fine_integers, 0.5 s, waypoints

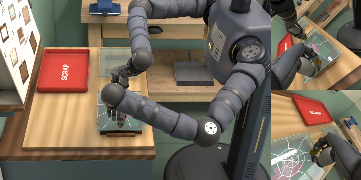R 505 57 68, 0 0 -100, 44 -90 0, 16, tips 14 32 123, 21 64 125, 4 62 124, -12 60 122, -27 62 109. L 533 232 67, 0 -1 -100, 31 95 0, 15, tips 15 -33 123, 21 -63 126, 4 -62 124, -12 -58 122, -28 -61 109. Base. Camera 755 1414 1092, -18 -79 -59, -98 20 3
50514,5702,6838,30595,7016,5,1552,1409,3225,12314,2055,6403,12505,417,6151,12372,-1245,6028,12185,-2718,6242,10932,53256,23202,6732,4903,31011,-79,1523,1498,-3260,12341,2084,-6331,12554,396,-6236,12444,-1248,-5832,12183,-2795,-6063,10936,0,0,0

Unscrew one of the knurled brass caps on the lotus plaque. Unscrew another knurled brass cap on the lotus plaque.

50624,5426,6913,27744,14850,2,52,1807,5681,11373,2062,4804,12008,392,5504,12166,-1245,5829,12185,-2718,6044,10932,53188,22915,6837,-3445,31221,49,126,1548,-4260,12089,2063,-5462,12305,460,-5994,12413,-1249,-5661,12185,-2796,-5888,10937,9,0,-6
